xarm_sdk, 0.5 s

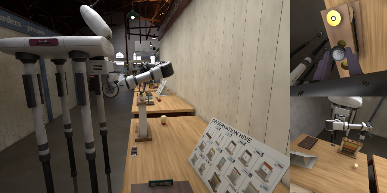R 432 332 361, -19 1 -98, 98 0 -19, 28. Base. Camera 415 -965 560, 4 98 -19, 100 -4 -3
arm.set_servo_cartesian([431.9, 332.1, 360.7, -168.9, -0.3, 90.2])
arm.set_gripper_position(219)
base.move(0.0, 0.0, 0.0)

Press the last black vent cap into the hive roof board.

arm.set_servo_cartesian([432.6, 333.4, 348.9, -168.9, -0.3, 90.2])
arm.set_gripper_position(1)
